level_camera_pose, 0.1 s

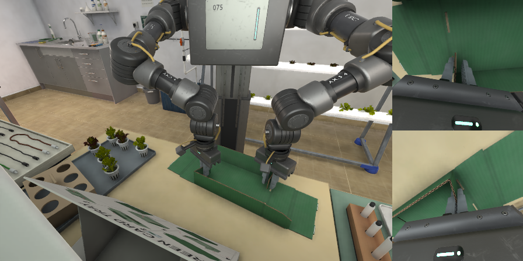R 11 505 483, 0 100 -1, -60 0 80, 2. L 225 505 427, 0 100 -1, -61 1 80, 19. Base. Camera 533, -2 55 83, 100 4 0
R503626371500600499440500580002 L556626357500600499439501580019 B500500500

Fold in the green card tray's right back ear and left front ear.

R500626373500600500417500556040 L559625354500600500417501556040
